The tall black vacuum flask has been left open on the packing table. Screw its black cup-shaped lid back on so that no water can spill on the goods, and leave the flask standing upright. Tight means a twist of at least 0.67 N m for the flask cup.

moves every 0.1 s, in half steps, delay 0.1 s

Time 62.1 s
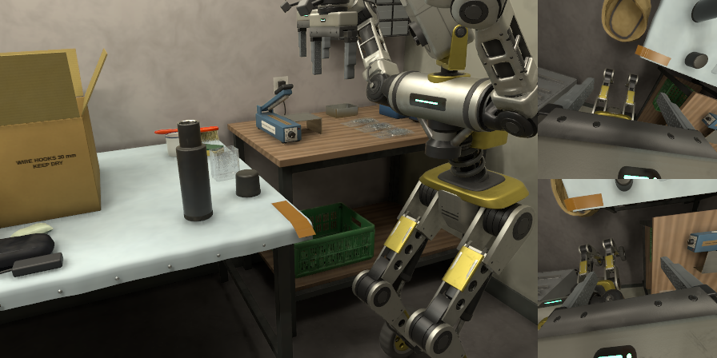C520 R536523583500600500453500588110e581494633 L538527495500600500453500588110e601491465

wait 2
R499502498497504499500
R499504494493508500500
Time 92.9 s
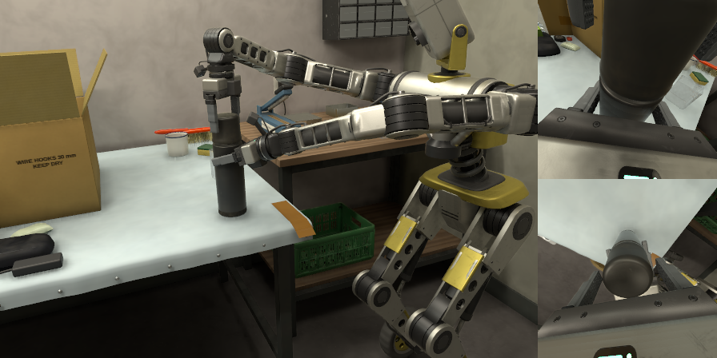C520 R473561529500600500536500593094e519531579 L468582532415529543545500589077e570545467

R500500500500432500500
hold
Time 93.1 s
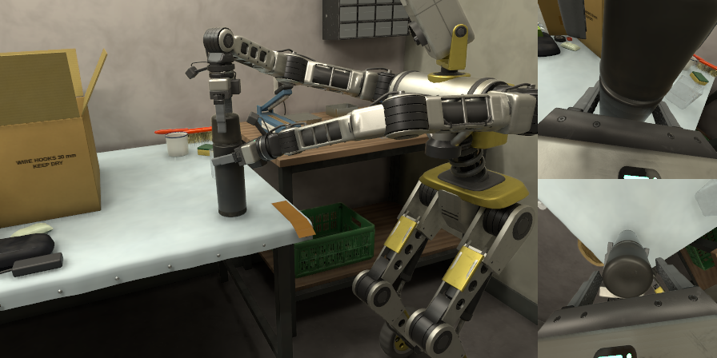C520 R472561529500600500501500600094e519531580 L468582532415529543545500589077e570545467

hold
hold
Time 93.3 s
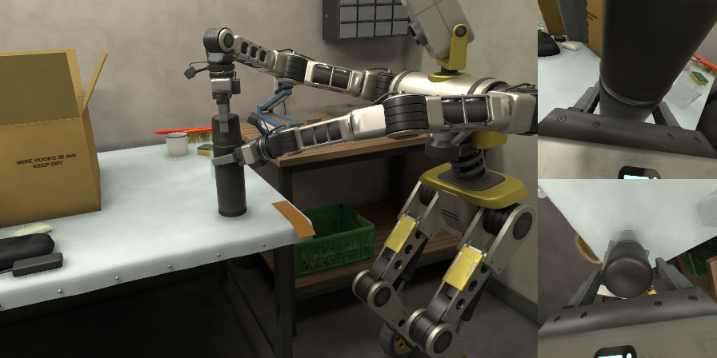C520 R473561529500600500497500600094e519530580 L468582532415529543545500589077e570545467

R500500500500500500460
R500500500500500500460
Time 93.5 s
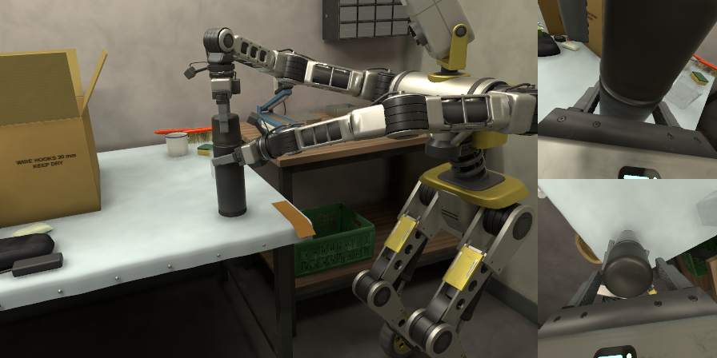C520 R473561529500600500497500600094e519530580 L468582532415529543545500589077e570545467

R500500500500500500460
R500500500500500500490
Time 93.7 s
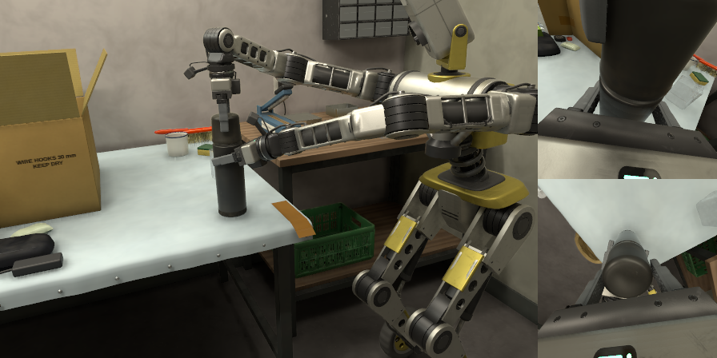C520 R472561530500600500497500600077e519530580 L468582532415529543545500589077e570545467

R500500500500500500490
R500500500500500500490
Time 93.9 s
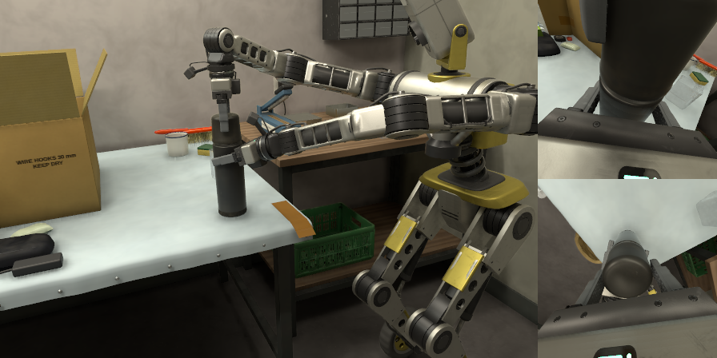C520 R472561530500600500497500600077e519530580 L468582532415529543545500589077e570545467

hold
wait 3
R500500500500524500500
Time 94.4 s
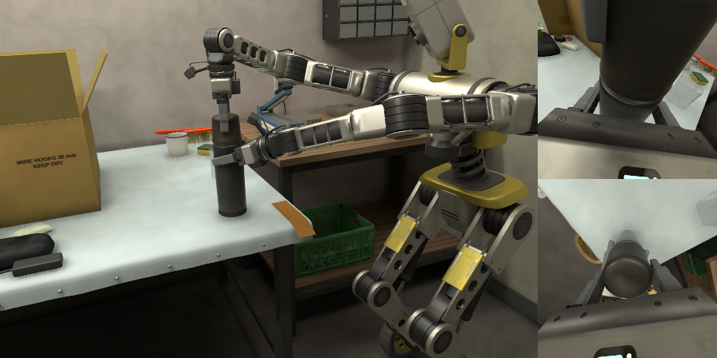C520 R472561530500600500497500600077e519530580 L468582532415529543545500589077e570545467

R500500500500546500500
R499500498500556500500
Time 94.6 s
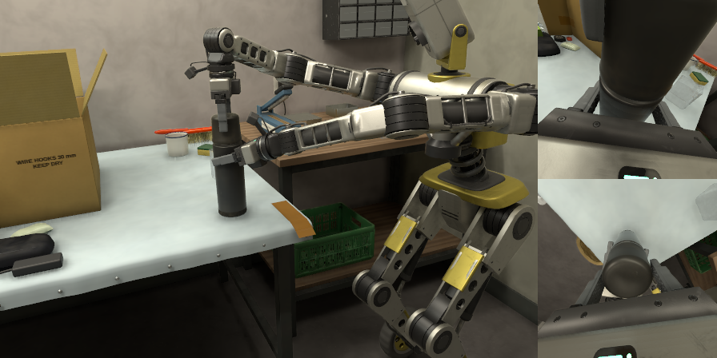C520 R472561530500600500508500600077e519531580 L468582532415529543545500589077e570545467

R499500498500556500500
R500500500500500500500 L500500500500500500500
